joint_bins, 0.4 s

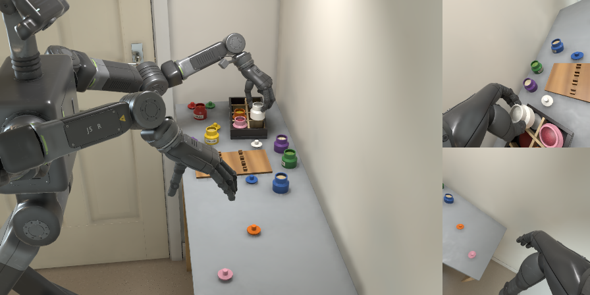R joints 3 119 14 124 98 -58 44, 383 -327 339, 0 0 -100, 100 0 0, 96, tips 15 -12 123, 21 106 124, 4 106 125, -13 107 122, -28 104 102. L joints 56 34 -5 49 53 -84 -49, 603 438 115, -1 0 -100, -84 55 0, 31, tips 15 -24 124, 24 -69 125, 6 -70 125, -10 -42 56, -22 -42 51. Torso joints 346. Base. Camera 360 -1267 1030, 6 84 -53, 100 -7 -1

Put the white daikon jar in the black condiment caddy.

128 128 128 128 128 128 128 255 128 128 128 128 128 128 128 128 128 128 128 128 128 128 128 120 128 131 132 129 135 125 42 128 128 128 128 128 128 128 128 128 128 128 128 128 128 128 128 128 128 128
